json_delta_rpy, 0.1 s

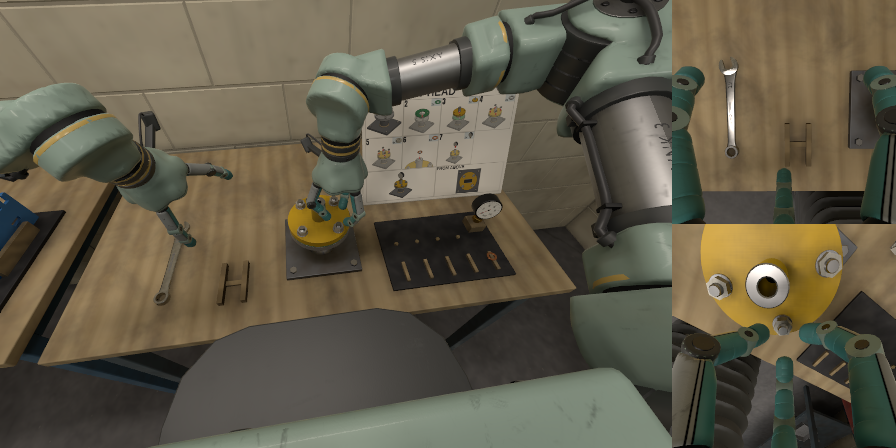R 441 -65 985, 0 1 -100, 6 -100 -1, 32, tips 0 -24 146, 21 12 146, -20 12 147. L 478 215 1030, 48 0 -88, 43 -87 23, 142, tips 0 82 147, 71 -41 147, -71 -41 147. Base. Head -8 52. Camera 101 -10 1387, 61 -9 -79, -14 -99 0

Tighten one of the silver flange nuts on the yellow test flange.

{"right": {"position": {"x": 17.8, "y": 0.3, "z": 4.8}, "rotation": {"roll": 0.2, "pitch": 0.0, "yaw": -1.8}}, "left": {"position": {"x": -0.4, "y": 0.0, "z": 0.2}}}
